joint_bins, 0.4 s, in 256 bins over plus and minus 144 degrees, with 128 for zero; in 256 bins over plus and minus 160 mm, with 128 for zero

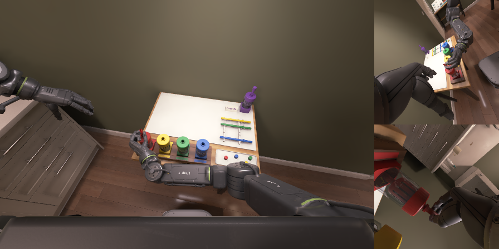R joints 33 -2 -91 77 -64 -50 13, 456 204 1013, 100 -3 -3, 3 100 1, 7, tips 12 29 104, 18 48 106, 4 49 105, -8 33 56, -18 33 50. L joints -49 98 42 96 130 -68 -73, 437 391 1167, 0 1 -100, -26 97 0, 81, tips 13 10 103, 18 -89 104, 3 -90 105, -11 -90 102, -24 -88 86. Torso joints 899. Base. Head 0 55. Camera 125 3 1558, 57 0 -82, 0 -100 0

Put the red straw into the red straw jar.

128 128 128 128 128 128 128 33 127 115 131 128 136 130 127 133 130 128 128 128 128 128 128 128 128 128 128 128 128 128 255 128 128 128 128 128 128 128 128 128 128 128 128 128 128 128 128 128 128 128 128 128
